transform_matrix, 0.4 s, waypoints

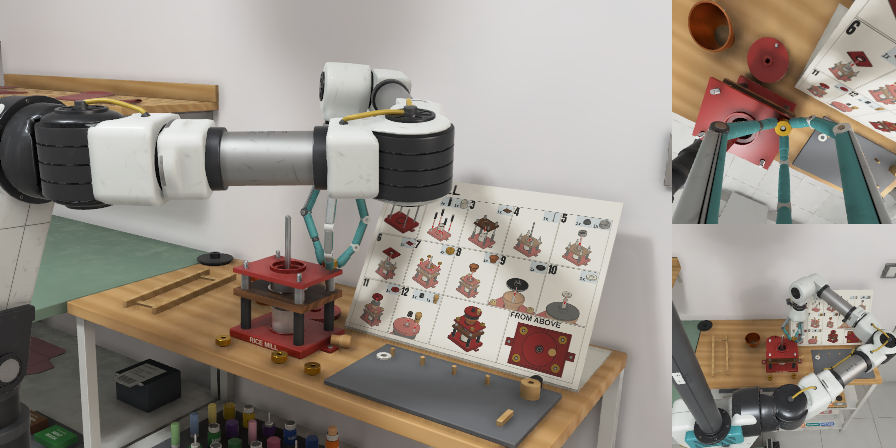R 462 -297 140, -2 4 -100, -11 -99 -4, 19, tips 0 -17 199, 13 7 199, -13 8 199. Base. Camera -531 -906 471, 83 50 -22, 52 -85 2
matrix: 0.993 -0.113 -0.023 0.462 -0.112 -0.993 0.044 -0.297 -0.028 -0.041 -0.999 0.140; gripper: 0.019; thumb: 0.000 -0.017 0.199; index: 0.013 0.007 0.199; middle: -0.013 0.008 0.199
base: 0.000 0.000 0.000

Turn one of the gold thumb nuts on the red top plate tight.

matrix: 0.377 -0.926 -0.028 0.461 -0.925 -0.378 0.041 -0.297 -0.049 0.011 -0.999 0.141; gripper: 0.004; thumb: 0.000 -0.002 0.194; index: -0.006 -0.004 0.191; middle: 0.005 -0.004 0.191
